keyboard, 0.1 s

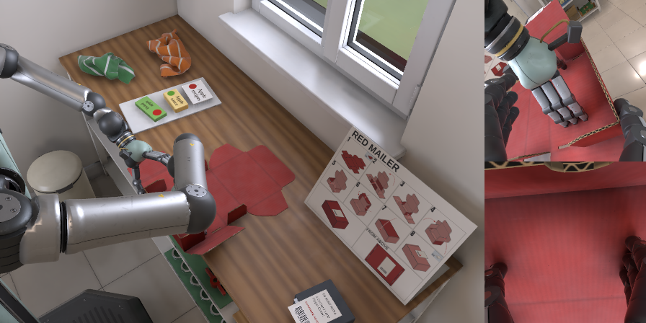R -164 1162 778, 0 100 2, -59 -1 81, 126, tips 0 -82 141, 23 78 144, 0 78 144, -23 77 144. L -251 1069 830, 65 46 -61, -73 61 -32, 121, tips 0 71 145, 23 -68 147, 0 -67 147, -23 -68 147. Base. Camera 1176, 0 76 65, 100 0 0

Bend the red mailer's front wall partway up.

L> a2 r2 w3 k3 q1 j1 x4
